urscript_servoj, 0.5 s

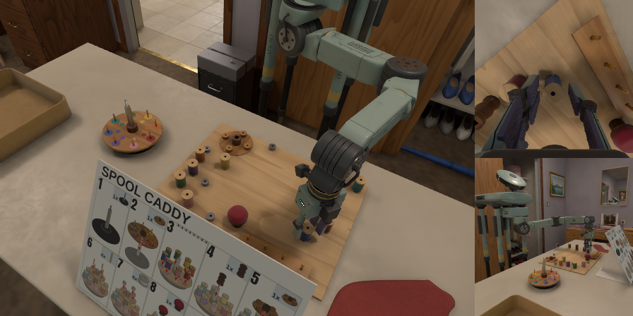R joints -72 96 87 84 84 94 112, 730 285 53, 0 0 -100, 82 -57 0, 42. Torso joints 591. Base. Camera 1168 325 709, -60 -32 -73, -52 85 5
servoj([-1.2502, 1.6782, 1.5130, 1.4603, 1.4677, 1.6405, 1.9633])
rq_move(165)
set_torso([0.591])
set_base([0.000, 0.000, 0.0000])

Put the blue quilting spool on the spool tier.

servoj([-1.2512, 1.6731, 1.5182, 1.4607, 1.4722, 1.6337, 1.9559])
rq_move(212)
